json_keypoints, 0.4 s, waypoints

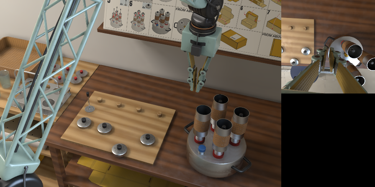R 672 -369 297, 0 -1 -100, -8 -100 1, 8. Camera -392 -537 1145, 72 26 -64, 34 -94 0
{"arm": {"points": [672.0, -367.5, 417.4, 673.6, -354.3, 297.3, 671.2, -382.7, 297.5]}}

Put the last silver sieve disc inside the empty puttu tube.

{"arm": {"points": [675.2, -215.6, 383.5, 677.8, -187.1, 263.6, 673.1, -243.4, 263.4]}}
